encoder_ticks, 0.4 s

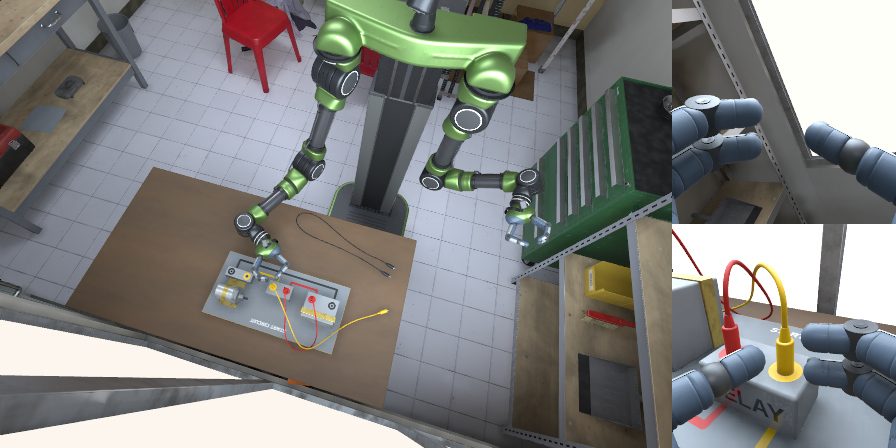R joints 26 16 76 87 -93 -2, 684 -264 946, 89 46 -1, 46 -89 8, 21, tips 0 -20 129, 12 18 130, -12 18 130. L joints 78 -7 134 82 -98 11, 376 531 1123, 92 37 12, 38 -81 -45, 24, tips 0 21 129, 12 -20 131, -12 -20 131. Torso joints 588. Base. Camera 939 -5 2095, -42 -8 -91, -28 96 4
2338,2231,2911,3035,992,2029,21,0,-20,129,12,18,130,-12,18,130,2935,1972,3567,2982,931,2173,24,0,21,129,12,-20,131,-12,-20,131,588,0,0,2048

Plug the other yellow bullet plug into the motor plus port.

2327,2157,3174,2949,1074,2372,24,0,-22,129,12,20,130,-12,20,130,2934,1972,3567,2981,931,2173,24,0,21,129,12,-20,131,-12,-20,131,589,0,0,2048
